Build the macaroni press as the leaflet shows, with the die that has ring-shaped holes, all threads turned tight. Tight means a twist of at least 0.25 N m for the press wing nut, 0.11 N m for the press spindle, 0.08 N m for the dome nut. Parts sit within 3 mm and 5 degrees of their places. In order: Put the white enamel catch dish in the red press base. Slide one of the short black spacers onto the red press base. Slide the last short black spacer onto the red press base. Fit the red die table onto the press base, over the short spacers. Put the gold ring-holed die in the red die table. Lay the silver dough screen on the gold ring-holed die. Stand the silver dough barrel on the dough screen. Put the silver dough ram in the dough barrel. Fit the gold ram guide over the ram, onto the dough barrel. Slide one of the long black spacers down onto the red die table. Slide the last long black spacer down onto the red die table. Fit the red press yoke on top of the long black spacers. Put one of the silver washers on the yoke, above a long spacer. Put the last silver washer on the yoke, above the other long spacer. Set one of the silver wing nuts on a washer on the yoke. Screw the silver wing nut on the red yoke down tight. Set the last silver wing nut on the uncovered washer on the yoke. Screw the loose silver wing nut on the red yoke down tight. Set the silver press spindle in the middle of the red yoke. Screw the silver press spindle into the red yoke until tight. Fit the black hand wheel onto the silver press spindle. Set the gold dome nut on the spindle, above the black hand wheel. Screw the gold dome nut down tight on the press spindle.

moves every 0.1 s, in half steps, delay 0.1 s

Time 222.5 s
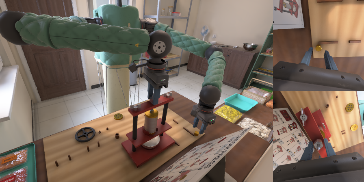C529 R521579368500600500454500589035e397515390 L589635386500600500468500595039e642557499

R496498502502386499500e510514497
R496500502500386500500
R499496503499386498500
R499496503500384500500e514514497
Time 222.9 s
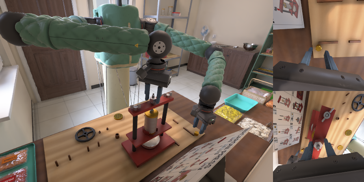C529 R521579368500600501404500526035e396517390 L589635386500600500468500595039e642557499

R498496501500384500500
R498496501500388500500e514512497
R496496502502386499500
R496498502500386500500e514510497
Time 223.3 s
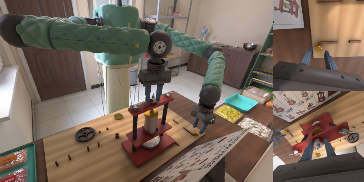C529 R521578368500600501417500445035e396517390 L589635386500600500468500595039e642557499

R496500502500386500500
R499496503500388500500e514512497
R498498501502384499500
R498496501501386497500e514510497
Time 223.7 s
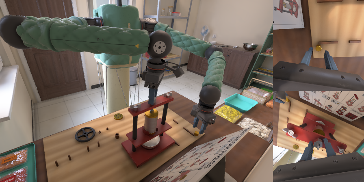C529 R521578368499600501485501401035e397519389 L589635386500600500468500595039e642557499

R496498502499386498500
R497494504499384498500e514510497
R497498504500386500500
R498496501500388500500e514512497
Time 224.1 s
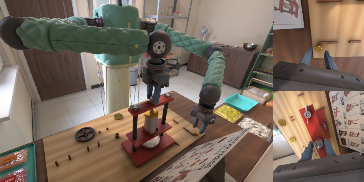C529 R521578368500600500563501423035e396519389 L589635386500600500468500595039e642557499

R498498501500386500500
R498496501500384500500e513506498
R496498502500386500500
R496496502499388498500e513508498
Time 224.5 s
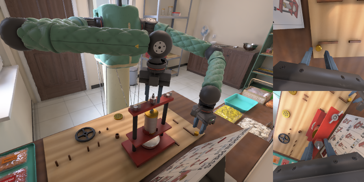C529 R521579368499600500600501494035e397520389 L589635386500600500468500595039e642558499

R497496504501384497500
R499496503502388499500
R498498501500408500500e514508497
R498498501500434500500
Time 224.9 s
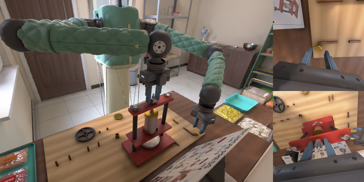C529 R521579368500600501575500566035e396521389 L589635386500600500468500595039e642558499

R496496502500462500500
hold
hold
R498498501499500498465
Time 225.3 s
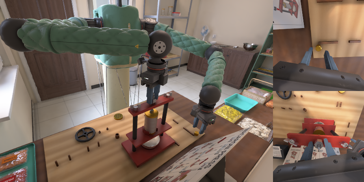C529 R521579368499600501563500578035e396520389 L589635386500600500468500595039e642558499

hold
hold
hold
R496496502500508500500
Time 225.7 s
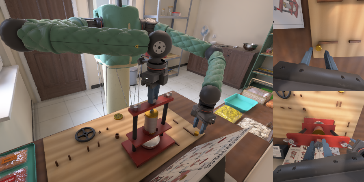C529 R522579368500600500563500578024e396521389 L589635386500600500468500595039e642558499

R496496502500548500500
R496496502500590500500e513502498
R496496500500608500500
R496496500501614502500
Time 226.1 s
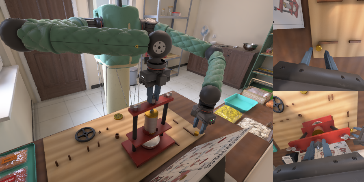C529 R522579368500600500593500536023e396520390 L589635386500600500468500595039e642557499

R496496500501618502500e513502498
R496496500500616500500
R496496500501614502500
R494496501501614502500e513500498
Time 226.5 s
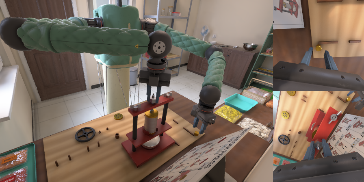C529 R522579368500600500589500454023e396520389 L589635386500600500468500595039e642558499

R494496501501616502500
R494496501501618502500
R494496501501616502500e514506497
R494496501501616502500
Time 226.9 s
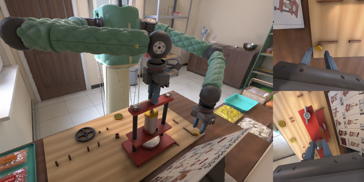C529 R522579368500600500524500403023e396519390 L589635386500600500468500595039e642557499

R494496501501612502500e519498498
R494496501501614502500
R495496503501616502500
R495496503501614502500e519502498
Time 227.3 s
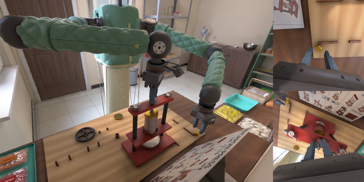C529 R522579368500600500444500417023e396518390 L589635386500600500468500595039e642557499

R495496503501614502500
R495496503501616502500e513498498
R495496503503616501500
R495496503503616501500e514504497
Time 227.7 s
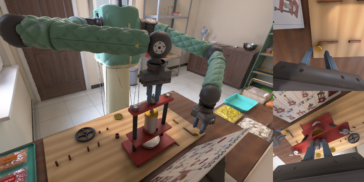C529 R522579368500600500401500485023e396517390 L589635385500600500468500595039e642557499

R495496503501616502500
R495496503501616502500e513502498
R495496503502614499500
R495496503500612500500e513502498
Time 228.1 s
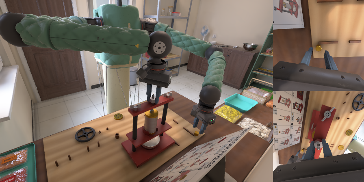C529 R522579368500600500423500563023e396516390 L589635386500600500468500595039e642557499

R496496502501592502500
R496496502502566499512e513500498
R496496502500538500500
hold
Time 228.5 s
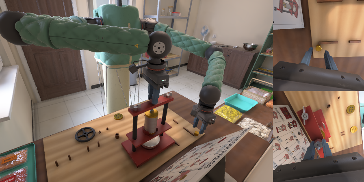C529 R522579368500600500464500593034e396514390 L589635386500600500468500595039e642557499

hold
hold
hold
hold
R497498504500454500500
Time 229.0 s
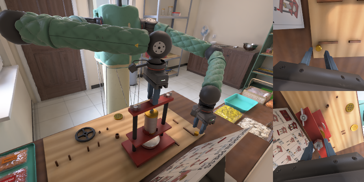C529 R521579368500600500465500594035e397514390 L589635385500600500468500595039e642557499

R497496504502408499500
R496498502502386499500e510516497
R498498501500386500500
R498496501499384498500e514510497
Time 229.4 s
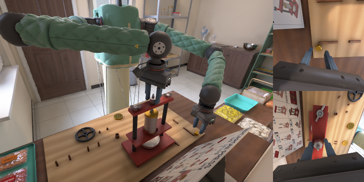C529 R521579368500600501411499545035e397516390 L589635385500600500468500595039e642557499

R499496503500384500500
R498494501500384500500
R498496501500386500500e514512497
R496498502502388499500
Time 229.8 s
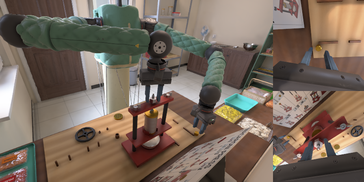C529 R522579368499600500407500464035e397517390 L589635386500600500468500595039e642557499

R496498502502386499500e514510497
R496498502500386500500
R496498502499386498500
R497498504500384500500e514512497
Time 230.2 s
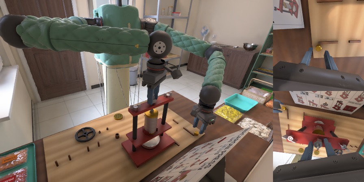C529 R521579368500600501465500406035e396519390 L589635386500600500468500595039e642557499

R498498501500386500500
R500494500499388498500e514510497
R498498501502386499500
R497496504500386500500e514512497
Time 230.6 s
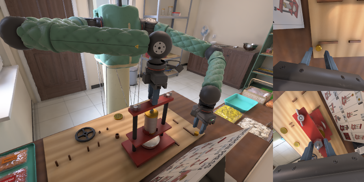C529 R521579368500600501546501411035e396519389 L589635386500600500468500595039e642557499

R497498504500386500500
R496496502499384498500e513506498
R496498502501386497500
R498496501500386500500
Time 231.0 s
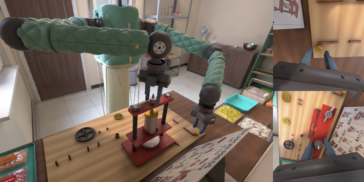C529 R521579368500600500597500474035e396520390 L589635386500600500468500595039e642558499

R498496501500384500500e514508497
R499498503500386500500
R496496502499388498500
R496498502502410499500e513510498
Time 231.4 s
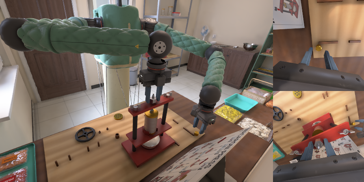C529 R521579368500600500584500554035e396521389 L589635386500600500468500595039e642558499

R496498502502434499500
R499496503500462500500
hold
hold
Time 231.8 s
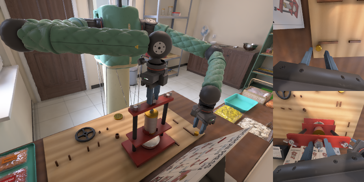C529 R521579368499600500563500578035e396521389 L589635385500600500468500595039e642558499

R496498502500500500465
hold
hold
hold
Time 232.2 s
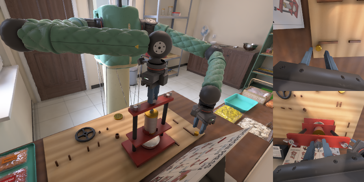C529 R521579368499600501563500578024e397521389 L589635386500600500468500595039e642558499

R497498499499508498500
R497498499500548500500
R497498499500590500500e514506497
R497498499498612501500
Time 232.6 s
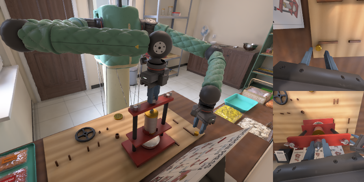C529 R522579368500600501584500554023e396521389 L589635386500600500468500595039e642558499

R496498500498618501500e513498498
R496498500498618501500
R496498500498616501500
R496498500498616501500e513502498
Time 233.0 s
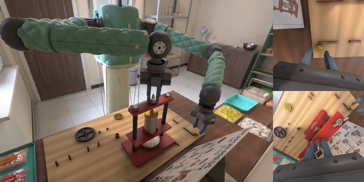C529 R522579368500600501597500474023e396520390 L589635386500600500468500595039e642558499

R496498500499618503500
R496498500499616503500
R494498501499616503500e513500498
R494498501499616503500
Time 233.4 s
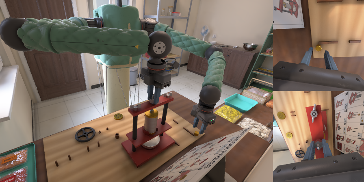C529 R522579368501600500545500411023e396519390 L589635386500600500468500595039e642558499

R494498501501616502500
R494498501501616502500e513500498
R494498501501616502500
R492498502501614502500
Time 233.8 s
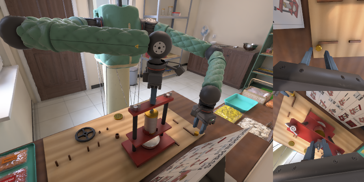C529 R522579368501600500463500407023e396518390 L589635386500600500468500595039e642557499

R493498504501614502500e514506497
R493498504501616502500e519498498
R495498503503616501500e519500498
R495498503503614501500
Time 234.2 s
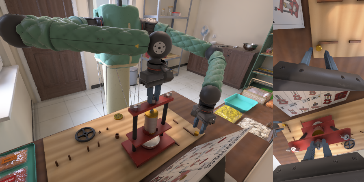C529 R522579367500600500407500464023e396517390 L589635386500600500468500595039e642558499

R495498503503618501500
R495498503503618501500e514506497
R495498504503616501500
R495498504503614501500e513502498
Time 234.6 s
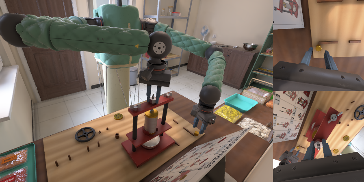C529 R522579368500600500411500545023e396516390 L589635386500600500468500595039e642557499

R495498504502614499500
R497498504502594499500
R497498504502570499512e513500498
R497498504502538499500
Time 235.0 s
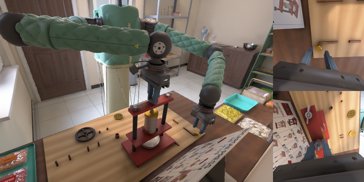C529 R521579368500600500460500591027e396515390 L589635386500600500468500595039e642557499

hold
R498496501500502500500
hold
hold
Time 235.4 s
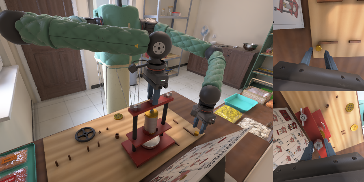C529 R521579368500600500465500593035e397514390 L589635385500600500468500595039e642557499

hold
R496498502500454500500
R496498502500408500500
R496498502502388499500e510518497
R499498503502386499500
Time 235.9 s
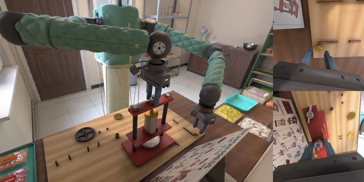C529 R521579368500600500429499570035e396516390 L589635386500600500468500595039e642557499

R498496501500386500500e514510497
R499496503500384500500
R499494503500386500500
R496498502500388500500e514512497
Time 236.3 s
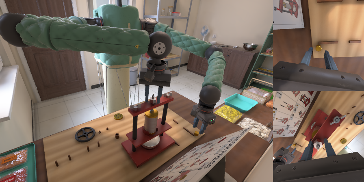C529 R522579368499600501400499494035e397517390 L589635386500600500468500595039e642558499

R496498502502386499500
R496498502502384499500e514512497
R498498501499386498500
R498498501499388498500e514512497
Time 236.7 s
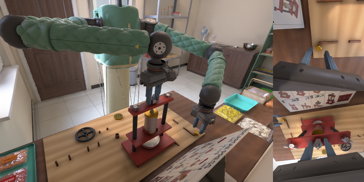C529 R521579368499600501438500422035e396518390 L589635386500600500468500595039e642558499

R496498502500388500500
R496496502500384500500e514508497
R497496504500384500500
R499496503500386500500
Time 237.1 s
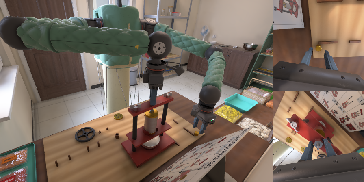C529 R521579368499600500515500401035e396519390 L589635385500600500468500595039e642557499

R498498501502384499500e514514497
R498496501502386499500
R496496502499384498500e508508498
R497498504499392498500
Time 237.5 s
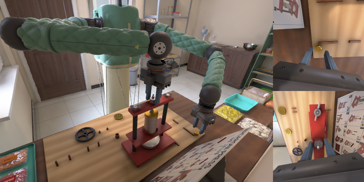C529 R521579368499600501584501445035e396520389 L589635385500600500468500595039e642557499

R496496502500430500500
R498500501500472500500
hold
hold
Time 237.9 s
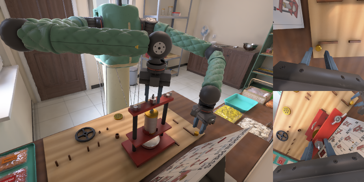C529 R521579368500600500599500485035e396520389 L589635386500600500468500595039e642557499

R497496504500502500465
hold
hold
hold
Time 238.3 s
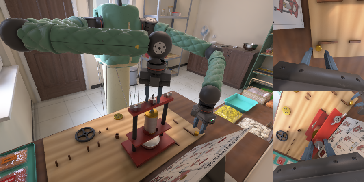C529 R522579368500600500599500484024e397520389 L589635386500600500468500595039e642557499

hold
R496498502
R496498502500508500500
R496498502500546500500e513506498
R496498502500588500500
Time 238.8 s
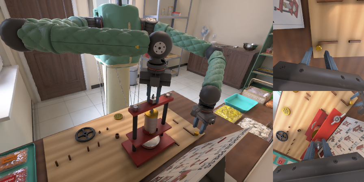C529 R522579368500600500598500479023e396520389 L589635386500600500468500595039e642557499

R496498502500612500500e513504498
R496498502500614500500
R496498502500614500500e513500498
R496498502501614502500
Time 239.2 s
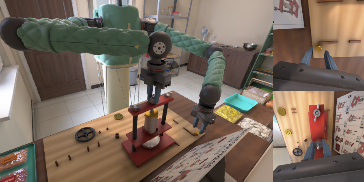C529 R522579368500600500553500415023e396519390 L589635386500600500468500595039e642557499

R496498502501614502500
R496498502501616502500e513504498
R496498502501614502500
R496498502501612502500e513500498
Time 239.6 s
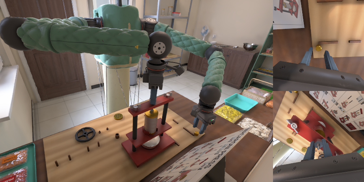C529 R522579368500600500472501404023e396519390 L589635386500600500468500595039e642558499

R496498502501614502500
R496498502501614502500
R496498502501614502500e513502498
R496498502501614502500
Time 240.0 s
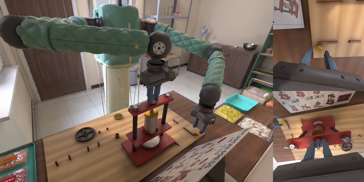C529 R522579368500600500410500456023e396518390 L589635386500600500468500595039e642557499

R496498502501612502500
R496498500501616502500e513502498
R496498500501618502500
R496498500501616502500e513500498
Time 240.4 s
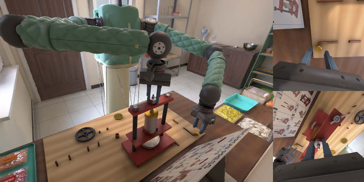C529 R522579368500600500407500537023e396517390 L589635386500600500468500595039e642557499

R496498502501614502500
R496498502501608502500e513502498
R496498502503566501500
R495498503503524501512
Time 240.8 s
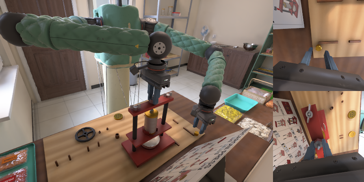C529 R522579368500600500460500592023e397516390 L589635386500600500468500595039e642558499

hold
hold
R498496501500500500500
hold
